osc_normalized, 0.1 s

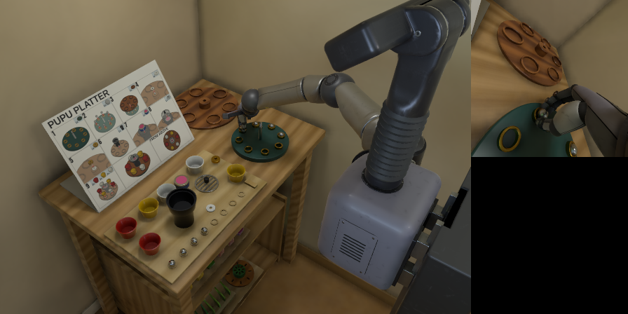R 623 -389 40, 0 0 -100, 71 -70 0, 15, tips 12 24 105, 20 52 106, 5 50 105, -8 36 47. Base. Camera -53 555 975, 44 -59 -68, -80 -60 0

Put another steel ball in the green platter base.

[0.000, 0.002, 0.012, 0.000, 0.000, 0.000, 0.47, -0.001, -0.011, 0.000, 0.004, 0.013, 0.001, 0.000, 0.009, 0.006, 0.000, 0.000, 0.000, 0.000, 0.000, 0.000]
